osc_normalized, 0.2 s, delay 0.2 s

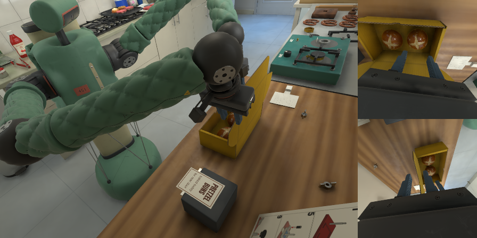R 884 204 1049, -10 33 -94, -96 -28 1, 30. L 749 393 957, 20 0 -98, -9 100 -2, 52. Base. Camera 1136 -98 1402, -65 38 -66, 60 78 -15

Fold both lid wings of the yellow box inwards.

[0.000, 0.000, 0.000, 0.000, 0.000, 0.000, 0.45, -0.002, 0.093, 0.108, -0.014, -0.024, -0.221, 0.52, 0.000, 0.000, 0.000]
